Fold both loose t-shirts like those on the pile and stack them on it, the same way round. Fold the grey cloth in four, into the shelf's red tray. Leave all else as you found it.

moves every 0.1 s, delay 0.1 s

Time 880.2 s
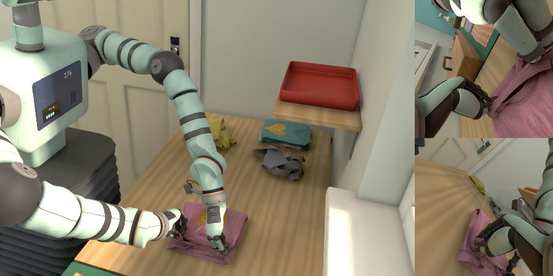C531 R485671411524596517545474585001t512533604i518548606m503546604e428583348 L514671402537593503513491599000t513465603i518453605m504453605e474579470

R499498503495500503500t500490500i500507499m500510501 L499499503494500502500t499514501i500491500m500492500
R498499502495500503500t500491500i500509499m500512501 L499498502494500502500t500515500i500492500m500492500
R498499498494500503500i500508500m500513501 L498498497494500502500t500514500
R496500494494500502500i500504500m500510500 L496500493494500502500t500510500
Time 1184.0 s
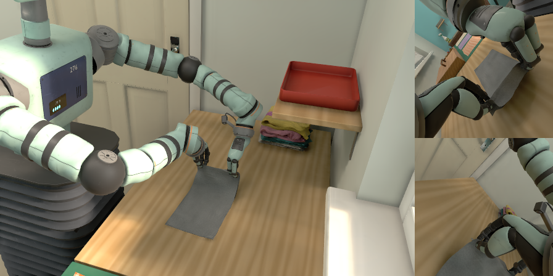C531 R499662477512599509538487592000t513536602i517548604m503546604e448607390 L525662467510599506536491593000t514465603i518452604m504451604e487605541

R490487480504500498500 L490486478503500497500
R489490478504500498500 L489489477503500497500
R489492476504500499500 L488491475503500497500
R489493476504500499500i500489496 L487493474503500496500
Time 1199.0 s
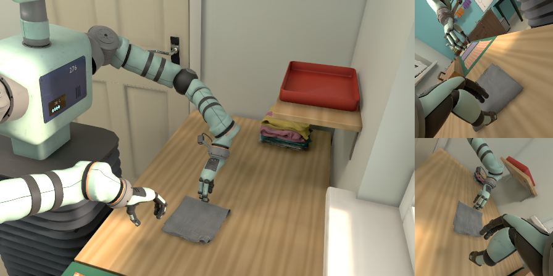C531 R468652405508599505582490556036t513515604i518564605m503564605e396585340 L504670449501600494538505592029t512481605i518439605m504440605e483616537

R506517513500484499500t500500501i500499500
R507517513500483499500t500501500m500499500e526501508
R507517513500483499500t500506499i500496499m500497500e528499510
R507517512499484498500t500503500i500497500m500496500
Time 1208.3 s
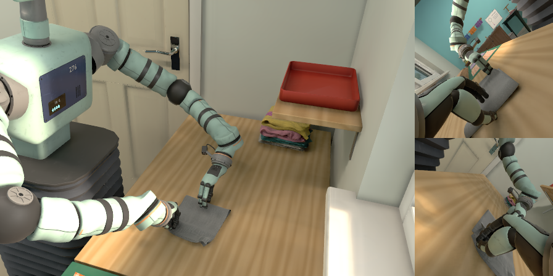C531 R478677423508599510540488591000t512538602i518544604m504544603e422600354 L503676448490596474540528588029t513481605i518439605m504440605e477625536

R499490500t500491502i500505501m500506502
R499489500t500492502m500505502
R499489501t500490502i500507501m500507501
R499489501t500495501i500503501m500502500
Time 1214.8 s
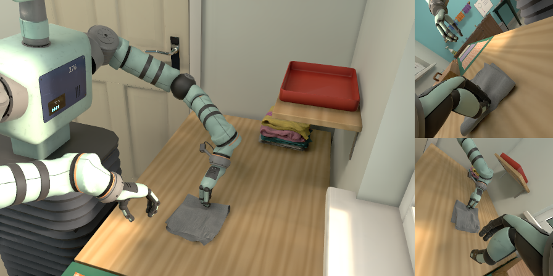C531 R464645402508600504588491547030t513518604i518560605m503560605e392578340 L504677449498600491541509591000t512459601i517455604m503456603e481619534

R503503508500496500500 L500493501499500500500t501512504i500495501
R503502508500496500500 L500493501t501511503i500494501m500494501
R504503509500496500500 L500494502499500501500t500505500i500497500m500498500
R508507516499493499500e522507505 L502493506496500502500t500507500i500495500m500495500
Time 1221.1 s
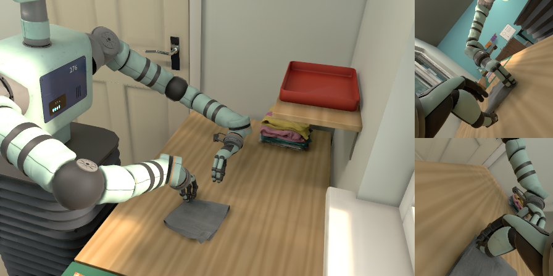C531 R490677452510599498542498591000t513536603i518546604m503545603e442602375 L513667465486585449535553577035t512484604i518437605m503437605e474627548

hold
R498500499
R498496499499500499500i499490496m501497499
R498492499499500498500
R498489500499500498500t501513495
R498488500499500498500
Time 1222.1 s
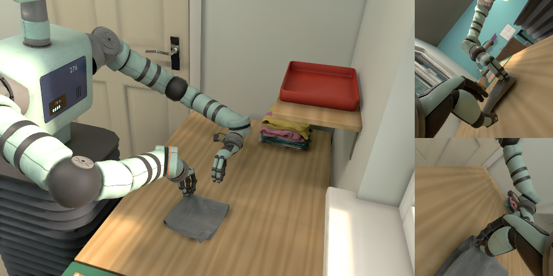C531 R490670451514599495542499591000t514536603i518546605m504544604e442599373 L513667465486585449535553577035t512484604i518437605m503437605e474627548

R498488499499500498500t501514494
R499489500i499489495
R499493500
hold
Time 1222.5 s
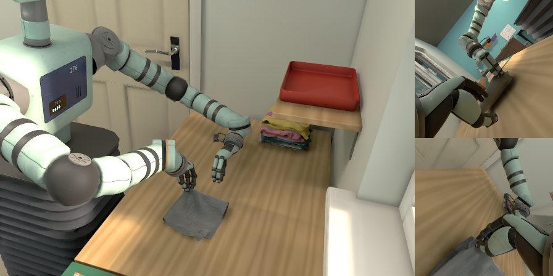C531 R490666451516598494542498591000t513536603i518546605m504544604e442596372 L513667465486585449535553577035t512484604i518437605m503437605e474627548

hold
L497500495497500502500t500503500i500498500m500498500
L494501490495500504500e496510485
L494502489495501504500t500504500i500496500m500496500e495511483
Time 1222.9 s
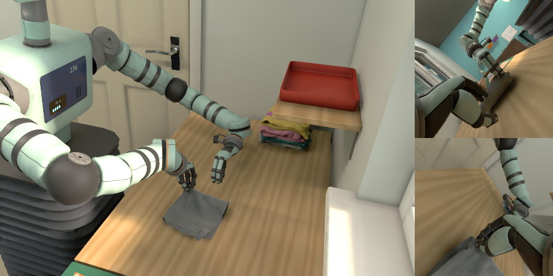C531 R490666451516599494542498591000t514536603i518546605m504544604e442596372 L512667463484583446534556576037t512485604i518436605m503436605e473628547

L494502489495501504500t500502500i500498500m500498500e496510483
L494502489495500505500t500504500i500496500m500496500e496509483
L494502489495500505500t501502500i500498500m500498500e496507483
L493502489495501504500t501505500i500495500m500496500e497507483
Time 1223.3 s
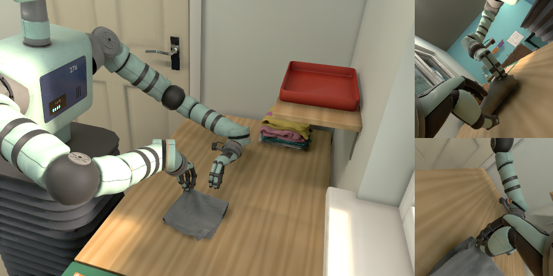C531 R490665451516599494542498591000t514536603i518546605m504544604e442596372 L510669458477577440530564570044t512489604i518432605m503432605e471633540

L493501489495501504500e497506483
L494500490497500503500t500503500e497505486
L494500490e497504489
L494500490e497503490
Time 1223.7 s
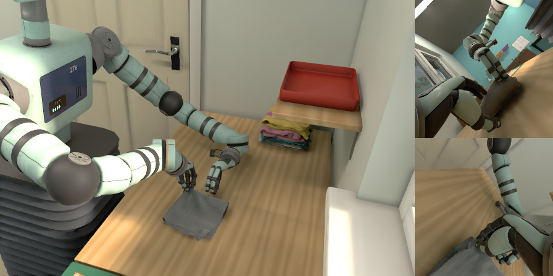C531 R490666451516599494542498591000t514536603i518546605m504544604e442596372 L508670453473572436527570566051t513493604i518429605m503429605e469636534

L494500490e497503490
L494499491e497503490
L494500490e497503491
L495500490e499502491
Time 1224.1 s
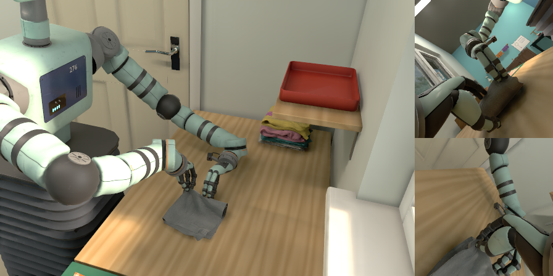C531 R490666451516599494542498591000t514536603i518546605m504544604e442596372 L505670449473572436528570566052t513493604i518428605m503429605e468638530

L495500491
L496499495
hold
hold
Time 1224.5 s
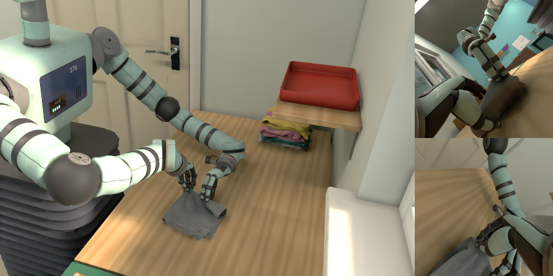C531 R490666451516599494542498591000t514536603i518546605m504544604e442596372 L504671446473572436528569566052t513493604i518428605m503429605e467639528

hold
hold
hold
Lt500499500
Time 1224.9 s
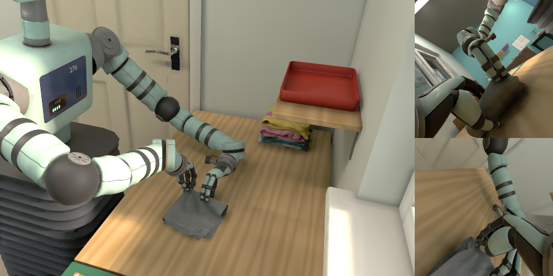C531 R490666451516599494542498591000t514536603i518546605m504544604e442596372 L504671446473572436528569566052t513493604i518428605m503429605e467639528

Lt500493500i500504500m501502500
Lt500498500i500503500
Lt500493500i500504500m500503500
Lt499500500i500501500m500501500
Lt500498500i500502500
Lt500493499i500506499m500503499
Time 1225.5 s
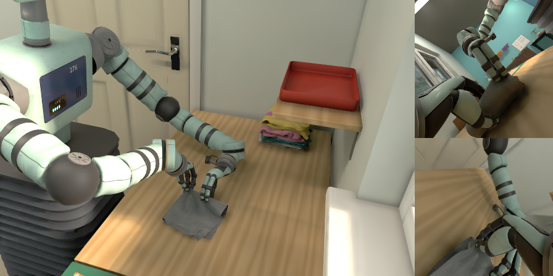C531 R490666451516599494542498591000t514536603i518546605m504544604e442596372 L504671446473572436528569566043t513488605i518432605m503431605e467639528

Lt500497500i500503500m500503500
Lt500496500i500503500m500502500
Lt500501500i500500501
Lt500499500i500503500m500505500
Lt500499500
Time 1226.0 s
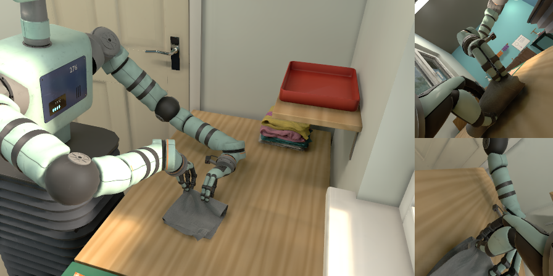C531 R490666451516599494542498591000t514536603i518546605m504544604e442596372 L504671446473572436528569566036t513484604i518436606m504434605e467639528

Lm500500501
L498499500t500493499i500505499m500500499
Lt500498500i500503500m500503500
Lt500497500m500503500
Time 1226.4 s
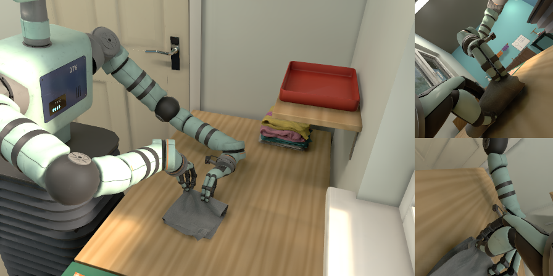C531 R490666451516599494542498591000t514536603i518546605m504544604e442596372 L504671446473572436528569566029t513481604i518440605m504437605e467639528

L499498500t500502500i500499500m500500501
Lt500501500i499500500m499500500
Lt500495499i500504499m500502499
Lt500498500i500503500m500504499
Lt500497500i500502500m500502500
L499499500t500502501i500498501m500499501
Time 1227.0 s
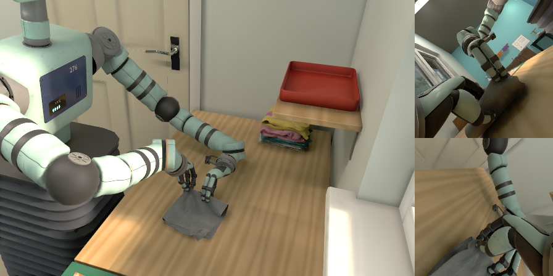C531 R490666451516599494542498591000t514536603i518546605m504544604e442596372 L504671446473572436528569566023t513478604i518444605m503441605e467639528

Lt500501500i500499500m500500501
Lt500493499i500505499m500503500
Lt500498500i500502500
Lt500494499i500504499m500502499
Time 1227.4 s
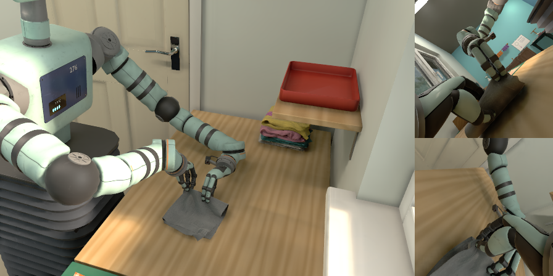C531 R490666451516599494542498591000t514536603i518546605m504544604e442596372 L504671446473572436528569566020t513476604i518445605m503442605e467639528

Lt501489497i500507498m500504498
Lt502482494i500512496m500506498
hold
Li499507498m500504499
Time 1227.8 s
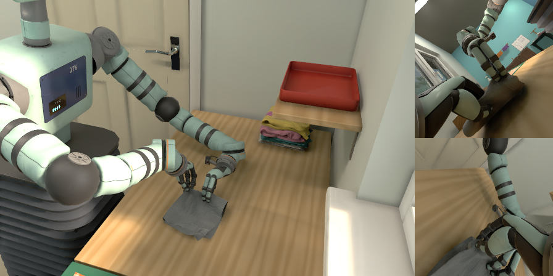C531 R490666451516599494542498591000t514536603i518546605m504544604e442596372 L504671446473572436528569566002t514465601i518452603m503447603e467639528

Lt500492497i499507498m500503499
hold
L499499499t501491497i500508498m500503500
Li500509497m500503500
L498498500t501490496
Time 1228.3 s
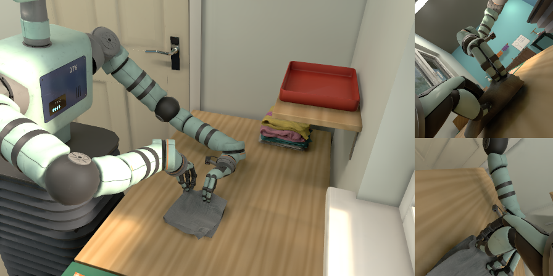C531 R490666451516599494542498591000t514536603i518546605m504544604e442596372 L504671445473572436528570566001t514464601i517452604m503450603e467639528

Lt501489496i499510496m501504499
hold
Li499511496
Lt501488495m500503499
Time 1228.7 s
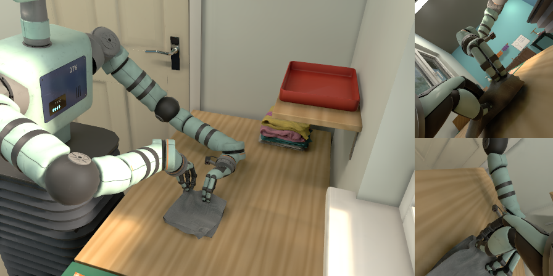C531 R490666451516599494542498591000t514536603i518546605m504544604e442596372 L504671445473572436528569566000t514464602i517451604m504452604e467639528

hold
Li500512496
Lm500504499
hold
Lt501487494i499512495
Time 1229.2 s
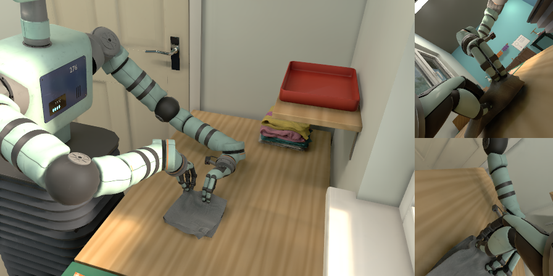C531 R490666451516599494542498591000t514536603i518546605m504544604e442596372 L504671445473572436528569566000t514464602i518452605m504452604e467639528

hold
Lm500504498
Rt501509496i499492497m500498499 Lt501486494
Rt500498500i499500500m500503501
Rt499492501i500504500m500506501 Li500513495
Rt499492501i500505500m500507501
Rt500493502
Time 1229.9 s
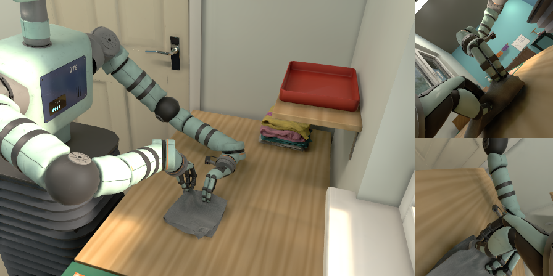C531 R490666451516599494542498591000t513534603i517547605m504546604e442596372 L504671445473572436528569566000t514464602i518452605m504453604e467639528

R499498500t500495501i500504501m500504501
hold
Rm500502500
Ri500501500
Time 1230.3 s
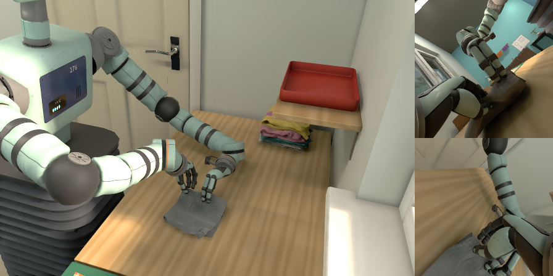C531 R490665451516599494542498591014t513526605i518553606m504553606e442596372 L504671445473572436528569566000t515465603i519452605m504453604e467639528

Rt500498500i500502500m500502500
Rt500497500i500503500m500503500
R498498501m500502500
hold
R498497500t500498500m500501500 L499498500
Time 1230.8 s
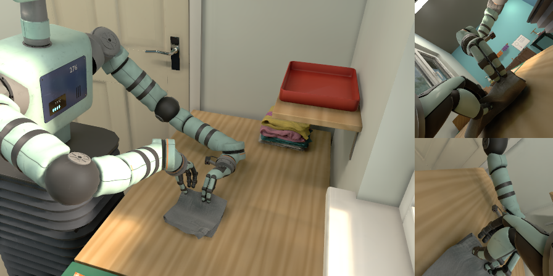C531 R489665451516599494542498591019t512524605i518555606m504555605e442596372 L504671445473572436528569566000t515465603i519452605m504453604e467639528

R496492500500500499500t500499500 L499496500
R493487500499500498500t500499500i500501500m500501500 L499493499
R492485499t500499500m500501500 L499492499
R492485499500500499500t500498500i500502500m500502500 L499493499
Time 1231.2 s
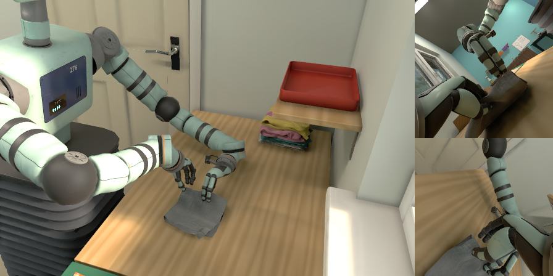C531 R488662451518598494541498591021t512523605i518556606m504556605e441595371 L504670445473572436527570566000t515465603i519452605m504453604e467639528

R492485500500500498500m500501500 L500493500
R491486497499501499500m500502500 L500491500
R486486489501505501500m500501500 L501486500500498500500
R482486480503508501500t500498500i500501500m500501500 L502481501499496500500
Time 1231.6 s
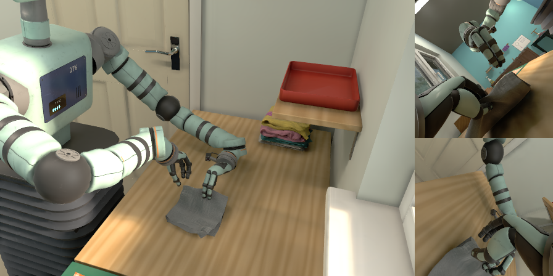C531 R484656450519598493543498590024t512521605i518558606m504558605e440591368 L504666445473572436527569567000t515465603i519452605m504453604e467638529

R481486475503509501500m500501500 L502479501499496500500
R481487475503510502500i500502500m500501500 L503479501499496500500
R481487475503510503500m500501500 L503479501499496500500
R481487476503510502500t501498500i500502500m500502500 L503479501499496500500
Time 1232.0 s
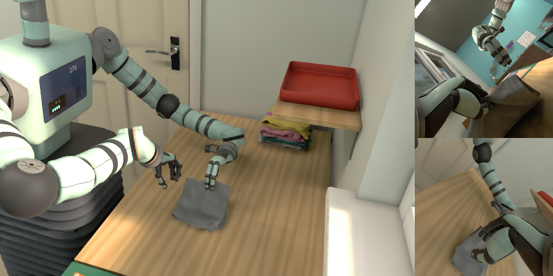C531 R476650439516599495556495583027t512519605i518559606m504559605e430589357 L506658445478571434523570568000t515465603i519452605m504453604e467638533

R481486476503510502500 L503479502499496500500
R482487475503510502500i500502500m500502500 L503479503499496501500
R485491475503511502500t500499500e472488484 L503477505500494501500
R487494474503512501500t500498500i500502500m500502500 L503475507500491500500
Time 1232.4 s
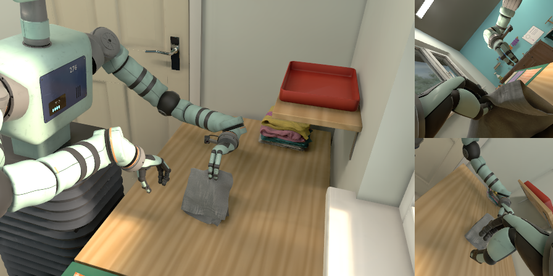C531 R468645427513599498569492572031t513518605i518561606m503561605e417585348 L508649446482571432518571569000t515465603i519452605m504453604e467637537

R488494474502513501500 L503474508500490500500
R488495474502513501500t500498500i500502500m500502500 L503474508499490500500
R489495474503513501500t500498500 L503475509499489500500
R488494474503513501500t500498500i500502500m500502500 L503475509500489500500
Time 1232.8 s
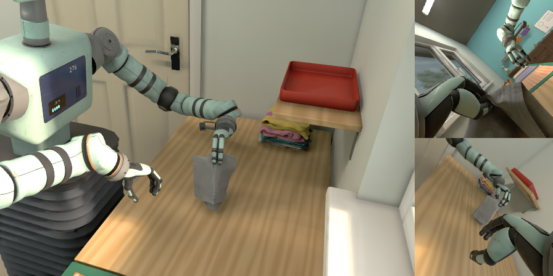C531 R463643415511599500582491557034t513516605i518563606m503563605e403581342 L510638449493571430507571570000t515465603i519452605m504453604e466636545

R488494474502513500500t500498500 L503474508500490500500e503490517
R489495475502513501500t500498500i500502500m500502500 L503475508499491500500
R490495478502511501500 L502478507499492500500
R492496481502510500500e478497499 L502481506500493500500
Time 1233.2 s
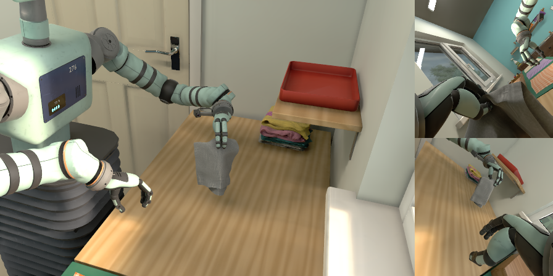C531 R459641404510599502592490539038t513514605i518565606m503565605e390576339 L512627453504571429496571571000t515464603i519452605m504453604e467633553

R493497484501508500500t500499500e476511498 L502484505500494499500
R495497491500504501500e486512499 L500491503500496500500
L499496501
hold
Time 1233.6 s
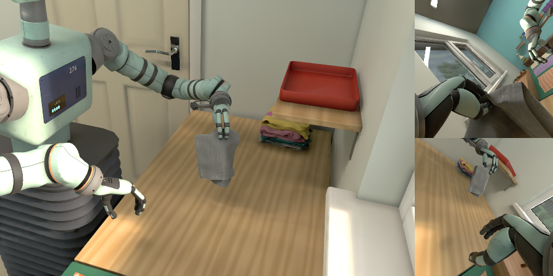C531 R456640398510599503595490530040t512513605i518566606m503566605e380578339 L513622454509571430491570570000t515464603i519452605m504453604e468630557

hold
hold
hold
hold
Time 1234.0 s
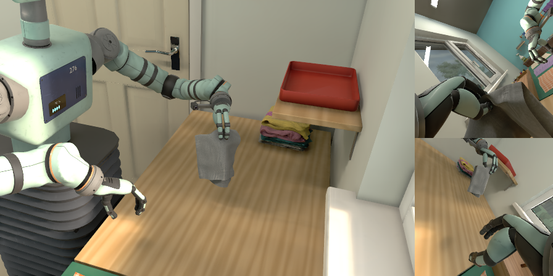C531 R456640398510599503595490530040t512513605i518566606m503566605e380578339 L513622454509571430491570570000t515464603i519452605m504453604e468630557

hold
hold
hold
hold
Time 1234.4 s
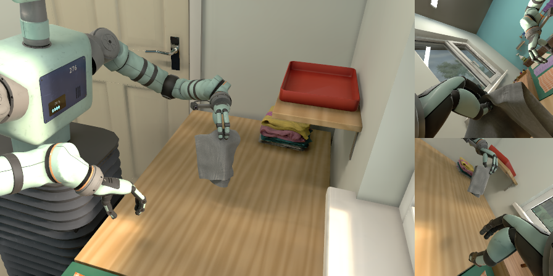C531 R456640398510599503595490530040t512513605i518566606m503566605e380578339 L513622454509571430491570570000t515464603i519452605m504453604e468630557

hold
hold
hold
hold
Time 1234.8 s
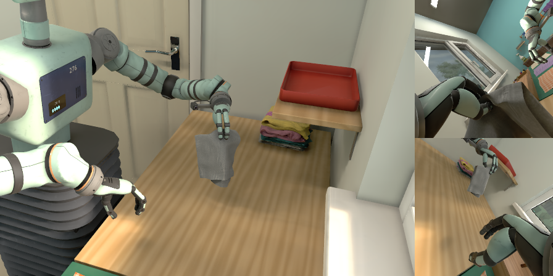C531 R456640398510599503595490530040t512513605i518566606m503566605e380578339 L513622454509571430491570570000t515464603i519452605m504453604e468630557

hold
hold
hold
hold
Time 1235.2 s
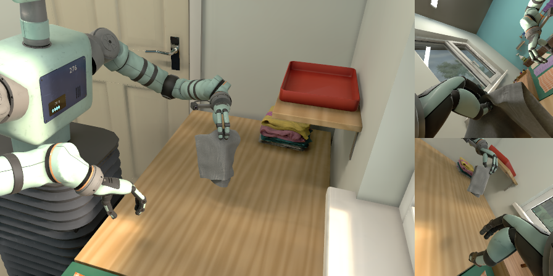C531 R456640398510599503595490530040t512513605i518566606m503566605e380578339 L513622454509571430491570570000t515464603i519452605m504453604e468630557

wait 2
L500485508500494500500t500487495i498512496
L501471516501488500500t500489496i498510496m500503499
L500467518501487500500t500490496i498509496
L500467518501487500500t500491496i498509496
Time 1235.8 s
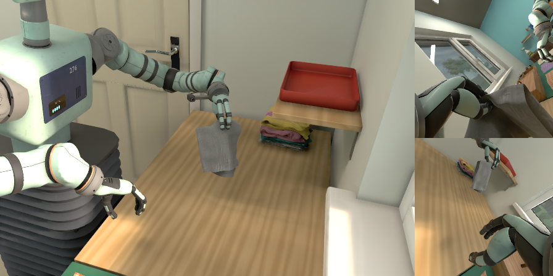C531 R456640398510599503595490530040t512513605i518566606m503566605e380578339 L514615459517572433482570570000t514465603i519453605m503453604e468625562

L502467517501487500500t500491497i499509497
L502467517501487501500t500492497i499508497m500502499e501489507
L502467517501486501500
L501467517501486501500t500493497
